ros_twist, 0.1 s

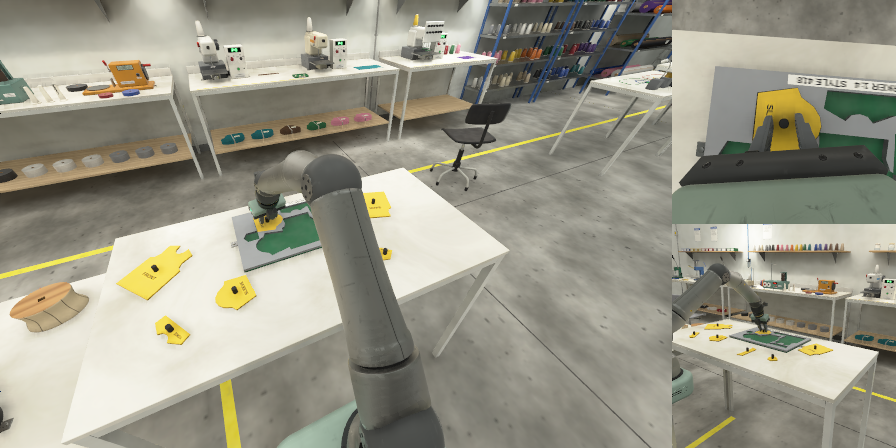R 756 48 29, 44 7 -89, 17 -98 0, 31. Base. Camera 9 115 631, 68 -31 -66, -41 -91 0

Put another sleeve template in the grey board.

twist: {linear: {x: 0.001, y: 0.001, z: 0.060}, angular: {x: 0.00, y: 0.00, z: 0.00}}
gripper: {position: 0.039}
cmd_vel: {linear: {x: 0.000, y: 0.000}, angular: {z: 0.00}}
